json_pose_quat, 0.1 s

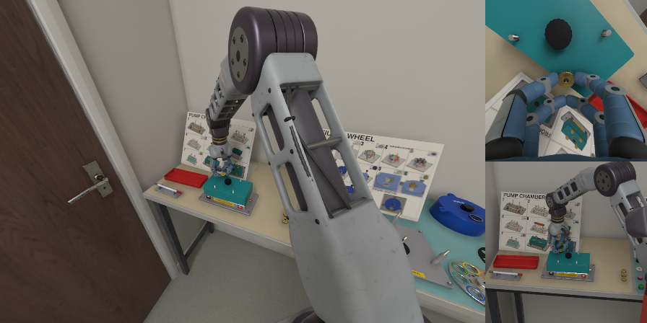R 896 61 97, 0 0 -100, -2 100 0, 18, tips 19 -17 146, 18 18 146, -18 5 142, -18 -6 142. Base. Head -18 33. Camera 297 162 541, 80 -26 -54, -31 -95 0
{"arm": {"position": [0.896, 0.061, 0.097], "rotation": [0.002, -0.009, 1.000, -0.002], "gripper": 0.018, "thumb": [0.019, -0.017, 0.146], "index": [0.018, 0.018, 0.146], "middle": [-0.018, 0.005, 0.142], "ring": [-0.018, -0.006, 0.142]}, "base": [0.000, 0.000, 0.000], "head": [-0.319, 0.574]}

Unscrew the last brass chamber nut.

{"arm": {"position": [0.894, 0.070, 0.098], "rotation": [0.003, -0.259, 0.966, -0.001], "gripper": 0.003, "thumb": [0.019, 0.006, 0.135], "index": [0.018, -0.014, 0.130], "middle": [-0.018, -0.013, 0.132], "ring": [-0.018, 0.011, 0.132]}, "head": [-0.316, 0.574]}
